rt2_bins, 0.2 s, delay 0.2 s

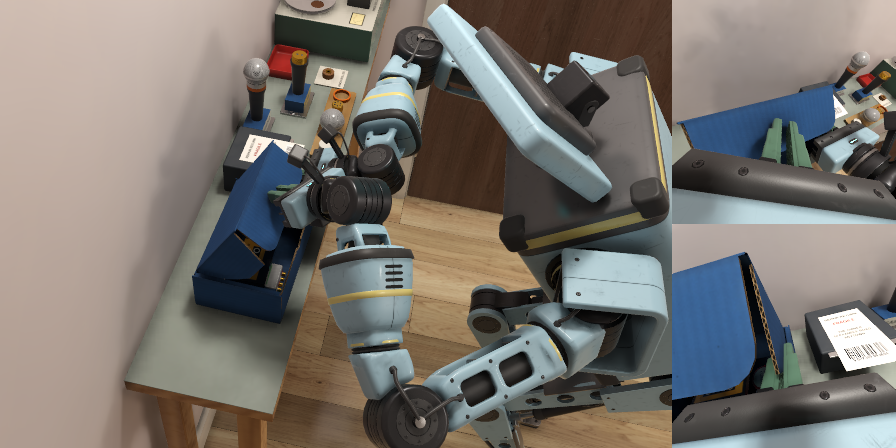R 640 23 110, 91 -3 -42, -4 -100 -1, 2. L 607 137 206, 66 -46 -59, -57 -82 0, 9. Base. Camera 426 944 1093, 7 -65 -76, -98 -19 7

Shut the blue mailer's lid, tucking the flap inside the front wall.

0 128 128 128 128 128 128 254 155 132 137 136 148 160 147 128 128 128
